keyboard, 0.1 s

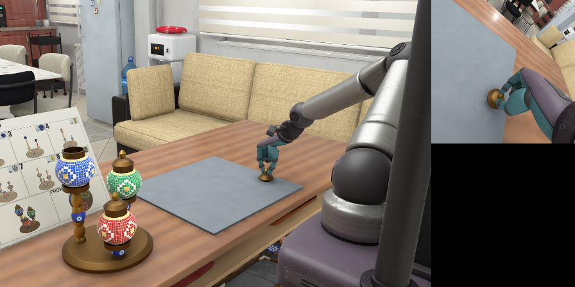R 178 524 1321, 0 100 0, -64 0 77, 4, tips 15 33 124, 16 59 125, 7 44 72, -10 40 64, -21 39 58. Base. Camera 566, 1 31 95, 100 -2 0

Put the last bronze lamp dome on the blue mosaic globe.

> d1 r6 w1 x4 middle 0 0 -2 ring 0 0 -2 little 0 1 -1
